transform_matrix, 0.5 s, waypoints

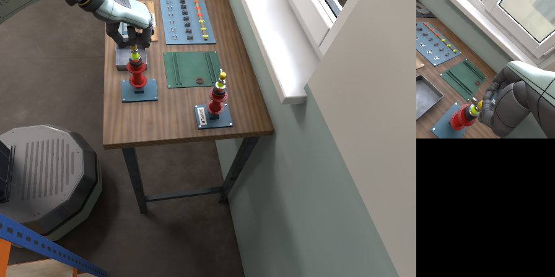R 545 -69 963, 4 1 -100, 99 11 4, 0, tips 22 48 127, 26 61 128, 8 53 79, -14 50 71. Base. Camera 529 -666 1467, 23 48 -85, 96 -24 13
matrix: -0.106 0.994 0.042 0.545 0.994 0.105 0.007 -0.069 0.003 0.042 -0.999 0.963; gripper: 0.000; thumb: 0.022 0.048 0.127; index: 0.026 0.061 0.128; middle: 0.008 0.053 0.079; ring: -0.014 0.050 0.071
base: 0.000 0.000 0.000

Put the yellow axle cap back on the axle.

matrix: -0.106 0.994 0.029 0.545 0.994 0.106 0.006 -0.069 0.003 0.030 -1.000 0.970; thumb: 0.027 0.073 0.111; index: 0.031 0.039 0.113; middle: 0.008 0.054 0.076; ring: -0.014 0.051 0.068
